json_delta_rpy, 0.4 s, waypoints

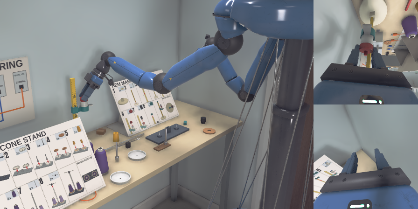R 560 -264 338, 67 -47 -57, -58 -82 0, 52. L 713 474 247, 22 57 -80, -93 37 1, 38. Base. Camera -643 1391 822, 64 -68 -36, -73 -69 1

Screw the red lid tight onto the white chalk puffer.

{"right": {"position": {"x": -0.3, "y": 0.2, "z": 0.2}}, "left": {"position": {"x": 0.8, "y": 0.5, "z": -0.7}, "rotation": {"roll": -0.2, "pitch": 1.1, "yaw": -41.2}, "grip": 0.29}, "base": {"forward": 0.0, "left": -0.1, "turn_left": 0.0}}
